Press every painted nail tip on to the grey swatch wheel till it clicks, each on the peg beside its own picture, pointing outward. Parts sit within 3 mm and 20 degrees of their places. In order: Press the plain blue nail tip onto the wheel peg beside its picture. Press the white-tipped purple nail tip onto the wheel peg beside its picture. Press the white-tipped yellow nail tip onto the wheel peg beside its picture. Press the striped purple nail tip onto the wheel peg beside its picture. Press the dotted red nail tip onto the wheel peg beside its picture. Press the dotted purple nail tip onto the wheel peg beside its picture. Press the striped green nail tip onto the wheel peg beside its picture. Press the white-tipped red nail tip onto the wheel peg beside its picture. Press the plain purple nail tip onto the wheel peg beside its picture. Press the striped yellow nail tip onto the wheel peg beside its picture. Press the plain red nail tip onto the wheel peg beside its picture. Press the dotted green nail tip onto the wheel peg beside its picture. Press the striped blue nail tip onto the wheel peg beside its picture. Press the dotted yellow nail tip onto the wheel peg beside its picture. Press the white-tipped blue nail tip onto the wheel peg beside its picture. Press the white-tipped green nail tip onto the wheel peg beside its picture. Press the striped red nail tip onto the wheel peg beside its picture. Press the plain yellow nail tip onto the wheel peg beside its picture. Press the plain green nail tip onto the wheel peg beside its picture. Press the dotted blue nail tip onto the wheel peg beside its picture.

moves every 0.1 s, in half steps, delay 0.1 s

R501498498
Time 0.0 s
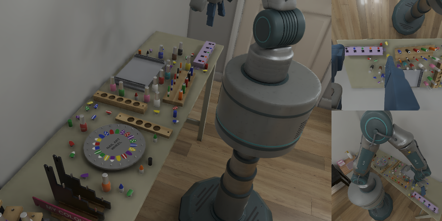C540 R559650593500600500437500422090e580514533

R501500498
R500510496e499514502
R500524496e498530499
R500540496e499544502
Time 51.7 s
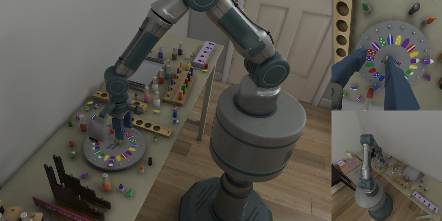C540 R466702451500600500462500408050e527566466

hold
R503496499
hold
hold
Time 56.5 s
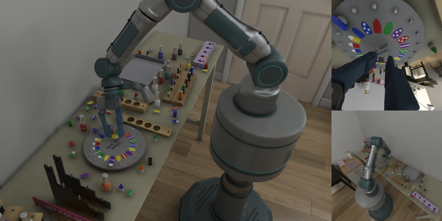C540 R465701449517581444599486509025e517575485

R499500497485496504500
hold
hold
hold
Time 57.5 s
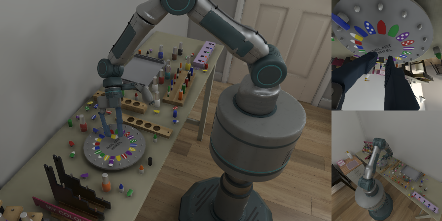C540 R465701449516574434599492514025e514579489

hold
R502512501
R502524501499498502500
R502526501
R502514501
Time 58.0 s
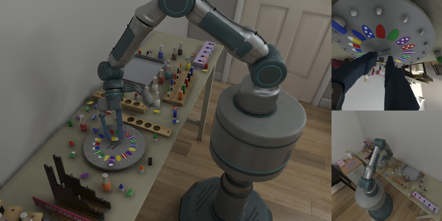C540 R464705449516574434599493515025e513581489

hold
R504500500502500501509
hold
hold
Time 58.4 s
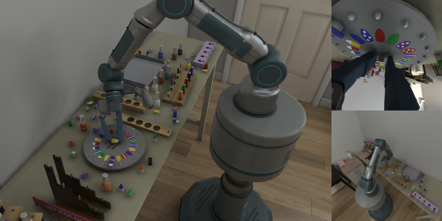C540 R465706449516574435599493515033e512582489

hold
hold
R504496500
R506492501
R506472501
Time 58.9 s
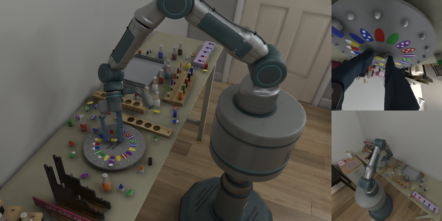C540 R465706449516574435599493515034e512582489

R504454500
R504460502
hold
hold
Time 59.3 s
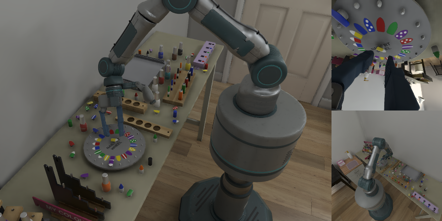C540 R465700450515574435599493515034e515578489

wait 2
R503496499
hold
R502494496
hold
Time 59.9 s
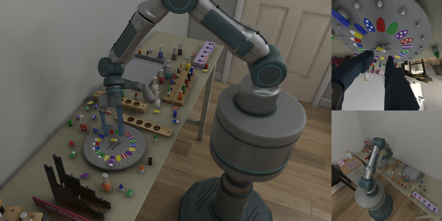C540 R465700450516574435599493515034e515578489

hold
hold
R502492501513504500500
R502488501528506497500
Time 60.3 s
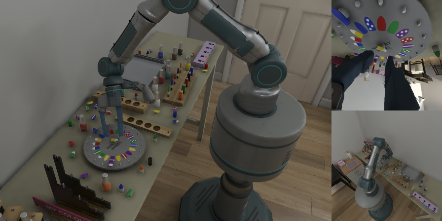C540 R465700449516575435599492515034e515577489

R502492501543508498500
R503502503551510499500
R501504503555512501500
R501504503555514501500
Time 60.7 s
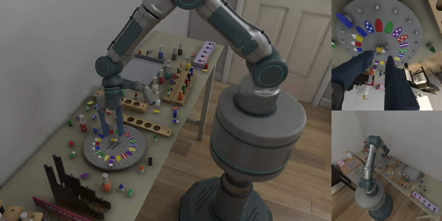C540 R465699449513591460599488505034e520571481

R498506504552514502500
R498508504548512505500
R499508502538508504500
R502508501523506504500
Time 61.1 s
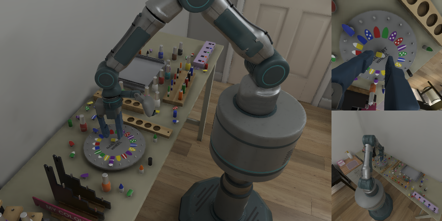C540 R464701450509599492599490492034e524569470

R503506503511504501500
hold
hold
hold
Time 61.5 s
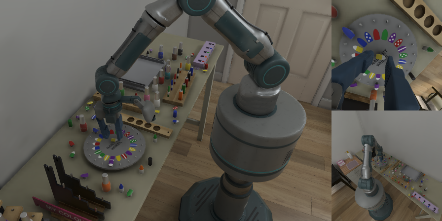C540 R464702450509600499599491489034e523570466

R504514500499494502500
R504528500499490502500
R504526500500492500500
R500512500
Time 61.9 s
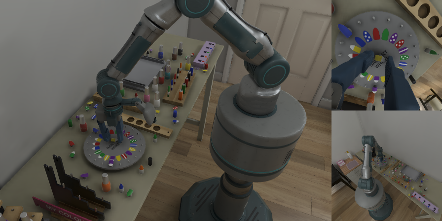C540 R465706450508600499599492494034e522571466

R499502502
hold
hold
R503496499500500500466
hold
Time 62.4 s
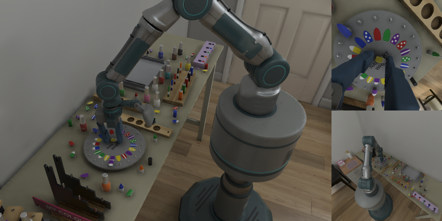C540 R464707450509600499599491494034e521572466

hold
hold
hold
hold
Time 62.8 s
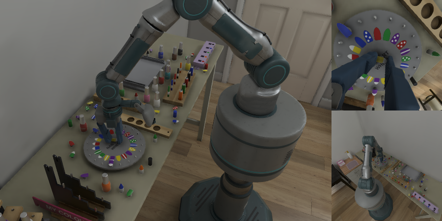C540 R464707450509600499599491494025e521572466

R496488498504526502500
R488482497505554504500
R480482495506576505500
R476488495506586505500
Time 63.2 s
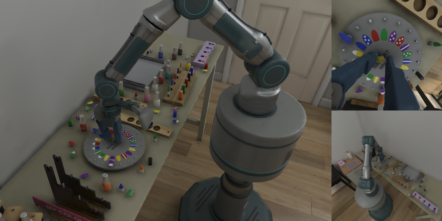C540 R462705449507600500595493470025e522572466

R472492494506592505500
R471494496506594507500
R470492499504594506500
R469492501504594506500
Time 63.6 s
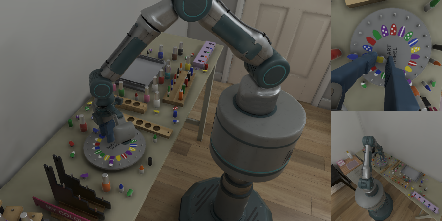C540 R456704448504600501557498418025e521573465

R468492503504594506500
R468494503503594508500
R467492505501594507500
R468492507500594509500
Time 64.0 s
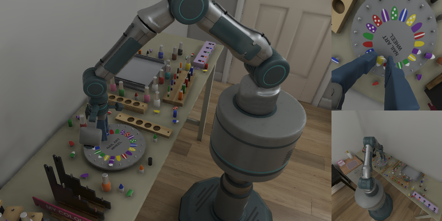C540 R449703449501600501493501400025e519575465

R469494510500594509500
R469494510498594508500
R470494513499596506500
R471492515499596506500
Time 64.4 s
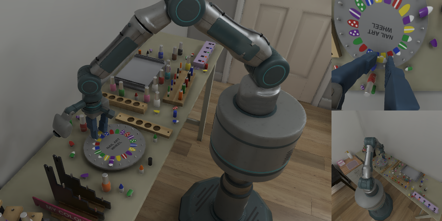C540 R442703451497600501432499427025e517578466

R473492516497594507500
R476494518496594509500
R479496517496592509500
R480496515497588507500
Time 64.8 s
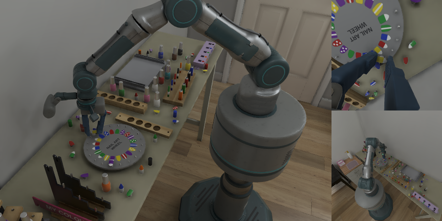C540 R436702454494600502401494486025e515579468

R486500511498568505500
R493504510498546504500
R498502505498522504500
R501498503499508502500
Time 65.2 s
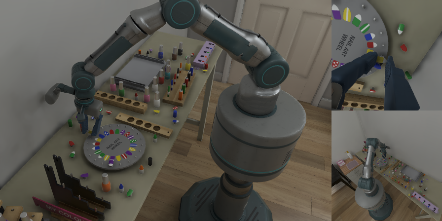C540 R433703457492600503405491529025e514581469

hold
hold
R503504499500498500500
R503512497
R505514498500498500500
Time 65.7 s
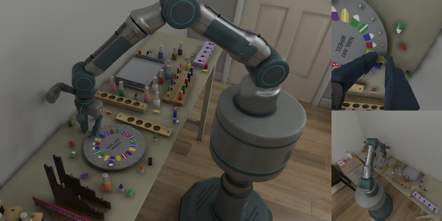C540 R433703457491600503405491530025e514581469

R504510500
R504510502
R504512502
R504516500
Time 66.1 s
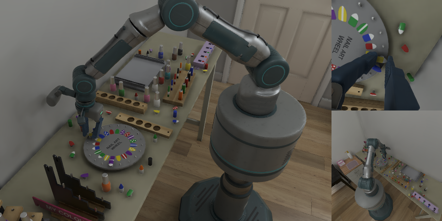C540 R433706456491600503405491529025e513582469

R507518499
R507514499
hold
hold
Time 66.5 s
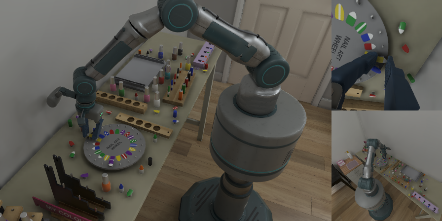C540 R433707457491600503405490529025e512583469

R504504500
R503496499501500498510
R503496499500500500509
hold
hold
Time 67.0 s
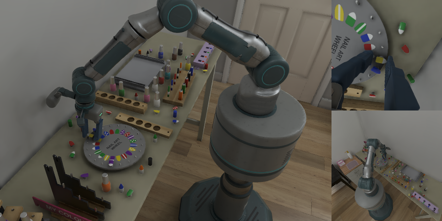C540 R433707456491600503405491529035e512584468

hold
hold
hold
hold
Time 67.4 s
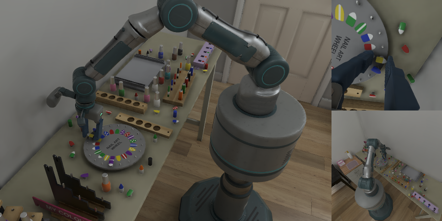C540 R433707456491600503405490529034e513583468

hold
R502490501
R499486502
R499478502
R504476506500498500500
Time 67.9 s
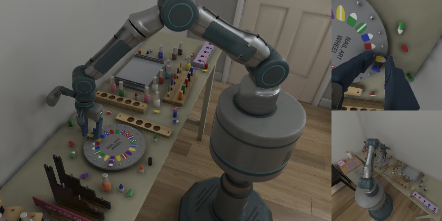C540 R433706457491600503405491529034e513583469

R518472524501492498500
R537472548501482498500
R553476571501474498500
R563482584499470497500
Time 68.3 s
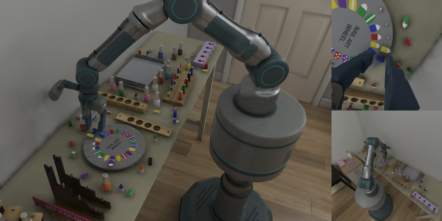C540 R437701463491600502403491521034e516578472

R562488590499468497500
R561488592501468498500
R561488592502468496500
R559486593502466496500
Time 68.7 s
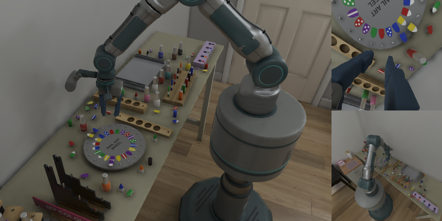C540 R450699482492600501400492498034e522569482

R555488596501466498500
R554488597501466498500
R554488597501466498500
R550486598501466498500
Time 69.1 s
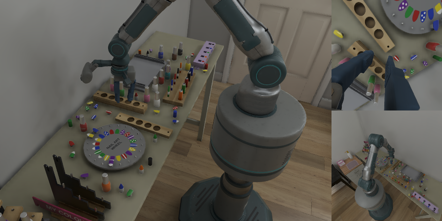C540 R461697501493600499404493474034e529563492

R549488599501468498500
R546488602501468498500
R543494603501466498500
R541498602501466498500
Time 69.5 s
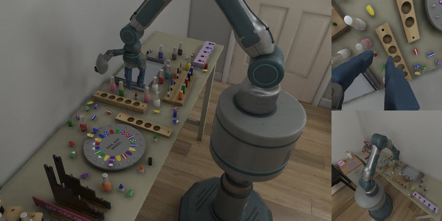C540 R470695522494600498412494452034e534560503

R540504604501466498500
R538504605501466498500
R535506606501466498500
R533506605501466498500
